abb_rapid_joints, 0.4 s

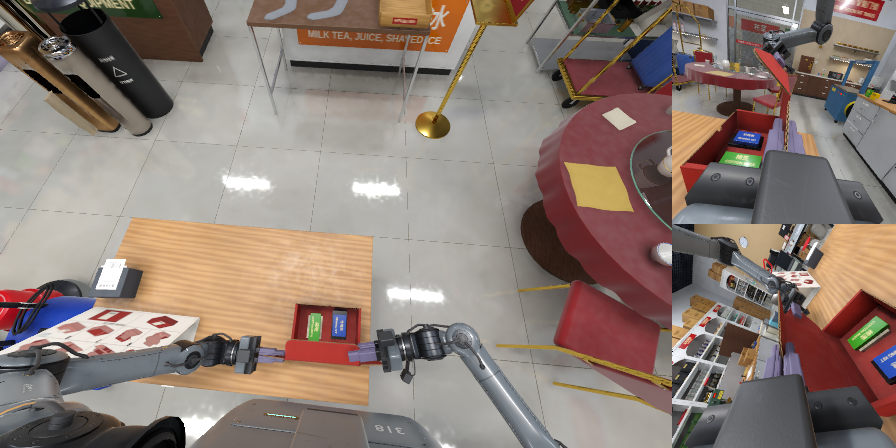R joints -24 37 -22 109 -70 17 42, 119 -51 1057, -23 96 -16, 63 3 -77, 7. L joints 3 61 -90 92 4 59 7, 81 158 986, 3 -100 0, -100 -3 0, 7. Torso joints 661. Base. Head 6 69. Camera 216 5 1768, 36 4 -93, 10 -100 0
T_ROB_R: MoveAbsJ [-23.5,36.9,-22.2,109.3,-70.2,17.4,42.0], vmax, fine, tool0;
T_ROB_R: g_MoveTo 6.6;
T_ROB_L: MoveAbsJ [3.5,60.6,-90.4,91.7,4.0,58.9,6.7], vmax, fine, tool0;
T_ROB_L: g_MoveTo 6.6;
Set_torso [661.0];
Set_base [0.0,0.0,0.0];
Set_head [5.7,68.8];

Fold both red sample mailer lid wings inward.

T_ROB_R: MoveAbsJ [-16.3,38.0,-29.8,102.3,-70.0,23.7,56.0], vmax, fine, tool0;
T_ROB_R: g_MoveTo 0.4;
T_ROB_L: MoveAbsJ [3.5,60.5,-90.5,91.6,4.0,58.9,6.4], vmax, fine, tool0;
T_ROB_L: g_MoveTo 0.0;
Set_base [-0.1,0.0,0.0];
